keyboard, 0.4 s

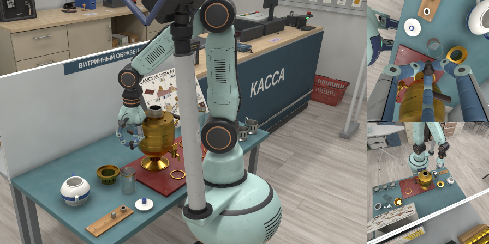R -161 665 1165, -1 100 -2, -72 1 69, 16, tips 0 -14 145, 14 8 146, -14 8 146. Base. Camera 879, 2 44 90, 100 -3 0

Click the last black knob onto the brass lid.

> d28 r60 w66 e8 x3
